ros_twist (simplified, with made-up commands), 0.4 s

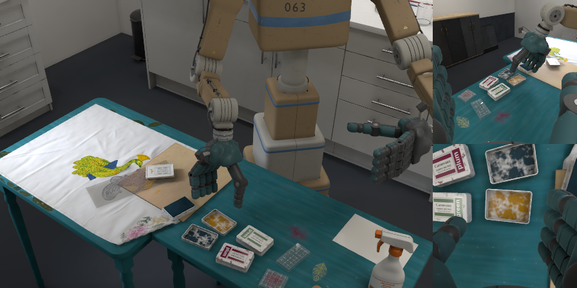R 555 -375 100, 36 -10 -93, -72 -65 -22, 108, tips 0 -69 181, 43 66 183, 14 66 183, -14 66 183, -43 66 183. L 643 30 305, -1 -100 -9, -100 1 -2, 156, tips 0 97 180, 43 -93 183, 14 -93 183, -14 -93 183, -43 -93 183. Camera 1686 -539 1147, -79 11 -60, 14 99 -1

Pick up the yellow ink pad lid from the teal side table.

right_twist: {linear: {x: 0.014, y: -0.006, z: -0.023}, angular: {x: 0.04, y: 0.18, z: 0.00}}
right_gripper: {position: 0.109}
right_thumb: {thumb_x: 0.000, thumb_y: 0.000, thumb_z: 0.000}
right_index: {index_x: 0.000, index_y: 0.000, index_z: 0.000}
right_middle: {middle_x: 0.000, middle_y: 0.000, middle_z: 0.000}
right_ring: {ring_x: 0.000, ring_y: 0.000, ring_z: 0.000}
right_little: {little_x: 0.000, little_y: 0.000, little_z: 0.000}
left_twist: {linear: {x: 0.000, y: 0.000, z: 0.000}, angular: {x: 0.00, y: 0.00, z: 0.00}}
left_gripper: {position: 0.156}
left_thumb: {thumb_x: 0.000, thumb_y: 0.000, thumb_z: 0.000}
left_index: {index_x: 0.000, index_y: 0.000, index_z: 0.000}
left_middle: {middle_x: 0.000, middle_y: 0.000, middle_z: 0.000}
left_ring: {ring_x: 0.000, ring_y: 0.000, ring_z: 0.000}
left_little: {little_x: 0.000, little_y: 0.000, little_z: 0.000}
